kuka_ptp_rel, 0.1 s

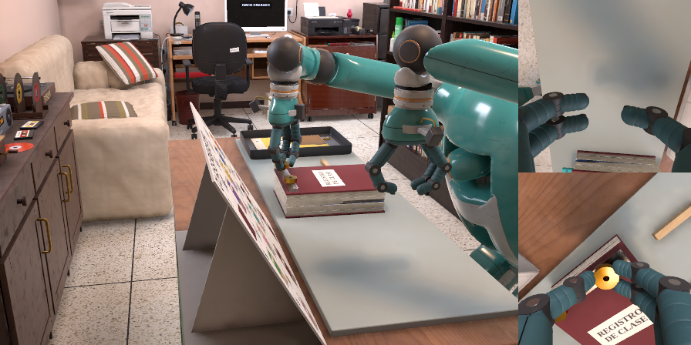R joints 123 47 -68 78 98 -103 -165, 567 -76 98, 0 -1 -100, -70 -72 1, 16, tips 0 -17 145, 12 16 146, -12 16 146. L joints 133 86 -79 106 -67 101 47, 469 268 146, -1 1 -100, 100 -10 -1, 30, tips 0 24 129, 12 -23 131, -12 -23 130. Torso joints 358. Base. Camera 932 1011 488, -26 -90 -34, -96 27 0

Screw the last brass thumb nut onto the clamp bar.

R: PTP_REL {A1 -0.06, A2 0.36, A3 0.16, A4 0.45, A5 -0.14, A6 0.29, A7 4.95}
R: GRIP(1.1)
